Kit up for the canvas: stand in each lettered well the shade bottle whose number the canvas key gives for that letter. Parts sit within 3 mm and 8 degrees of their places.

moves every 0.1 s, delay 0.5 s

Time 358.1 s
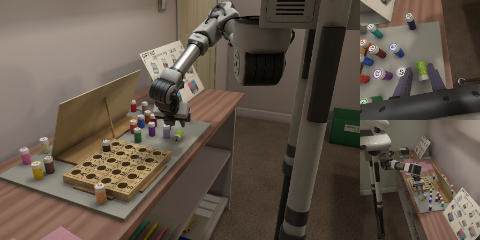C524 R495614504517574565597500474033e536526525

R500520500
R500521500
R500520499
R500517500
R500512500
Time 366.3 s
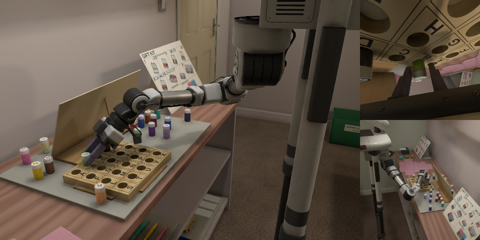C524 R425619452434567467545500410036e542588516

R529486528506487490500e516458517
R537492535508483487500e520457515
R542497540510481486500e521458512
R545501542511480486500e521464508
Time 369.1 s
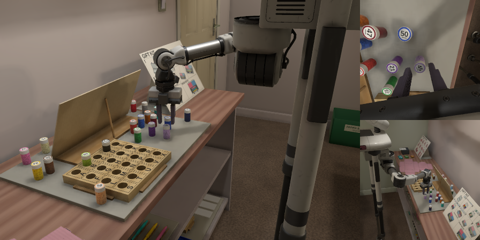C524 R484614508500600500598500482036e572540524

R500514501500500500484
R500510500
R500506500
hold
R500501500
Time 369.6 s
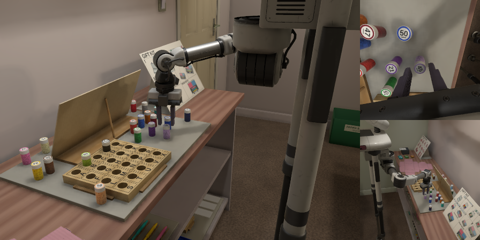C524 R484616508500600500598500482036e572541524

hold
hold
R500501500500500500492
hold
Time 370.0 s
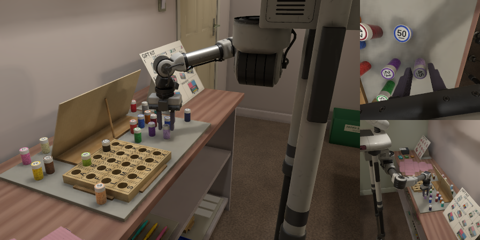C524 R484620508500600500598500482027e571543524

hold
R500491498
R499480494
R498468486e498487500
R496463477e494486501
R494466464
R492475453
R491490445
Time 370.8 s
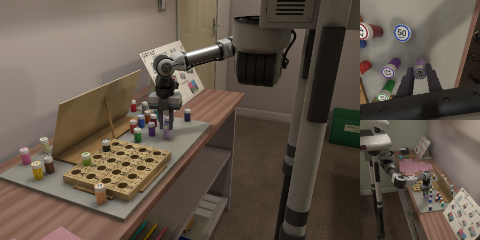C524 R484620508500600500598500482025e571543524

R491504444
R492516447
R493523454
R495522468
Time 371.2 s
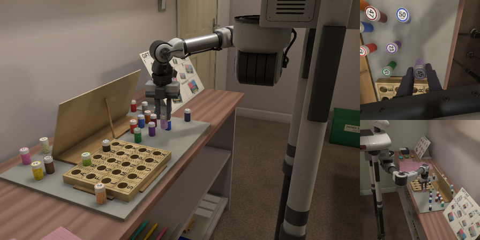C524 R482605496500600500598500482025e569537524

R497516482
R499508493
hold
hold
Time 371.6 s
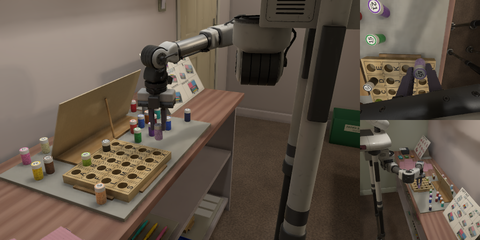C524 R479607474500600500598500482025e554536527

hold
R500501500
R500503500
R501504500
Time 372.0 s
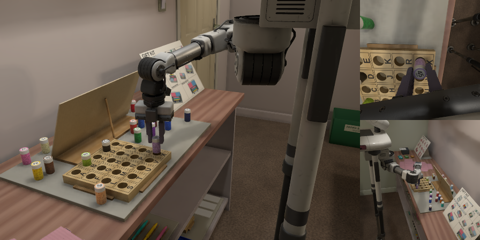C524 R478613468500600500598500482025e544540527

R500505500
R500505500
R500505500
R500505500
R500505500
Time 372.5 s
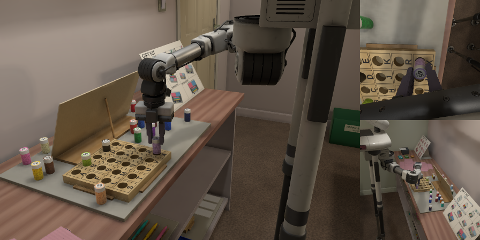C524 R478614468500600500598500482025e544540527

R500505500
R500505500
R500505500
R500504500
